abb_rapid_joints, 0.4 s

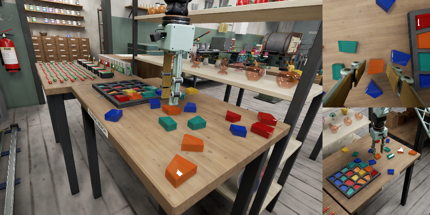R joints 13 47 104 0 29 3, 784 -180 872, 0 0 -100, 28 96 0, 64. Torso joints 165. Camera 384 -637 1073, 58 72 -38, 80 -60 6
MoveAbsJ [13.5,47.4,103.5,0.3,29.2,2.6], vmax, fine, tool0;
g_MoveTo 64.3;
Set_torso [165.0];

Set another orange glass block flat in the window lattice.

MoveAbsJ [13.3,48.6,103.7,0.1,27.9,3.2], vmax, fine, tool0;
